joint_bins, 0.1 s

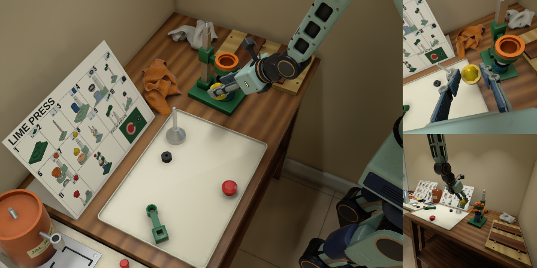R joints -20 31 -4 133 14 -29 -2, 556 105 192, 70 5 -71, 6 -100 0, 50. Torso joints 416. Base. Camera 34 836 1100, 39 -48 -78, -77 -64 1

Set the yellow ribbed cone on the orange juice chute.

126 124 120 124 137 137 124 81 128 128 128 128
